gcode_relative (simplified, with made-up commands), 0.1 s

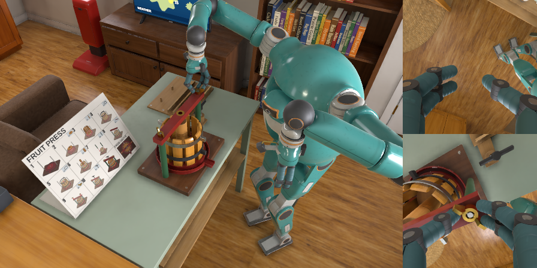R 392 -210 282, 0 1 -100, -96 -29 0, 22, tips 0 -21 145, 12 16 146, -12 21 146. L 356 359 367, 1 0 -100, -47 -88 0, 32, tips 0 25 146, 12 -24 146, -12 -24 147. Base. Camera 781 816 1129, -26 -65 -71, -93 37 0

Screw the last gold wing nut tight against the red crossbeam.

T1 G91 G1 X-0.5 Y0.3 Z0.0 A-0.1 B0.2 C-1.5 S6.8
T1 M100 (thumb) 0.0 2.3 -0.4
T1 M100 (index) 0.0 -1.7 -0.6
T1 M100 (middle) 0.0 -1.6 -0.1
T2 G91 G1 X0.0 Y0.0 Z0.0 A0.0 B0.0 C0.0 S32.0
